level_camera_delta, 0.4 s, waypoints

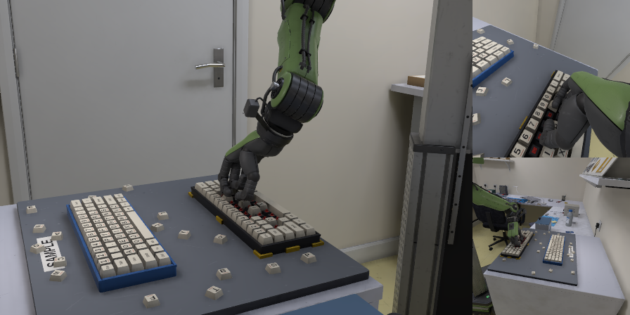R -3 328 860, -20 94 -27, -50 14 85, 13, tips 18 26 106, 18 65 106, 6 43 74, -10 40 66. Base. Camera 364, 0 28 96, 100 -1 0

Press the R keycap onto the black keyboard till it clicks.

R498506494498499501503t500500500i497508507m500500500r500500499 B500500500
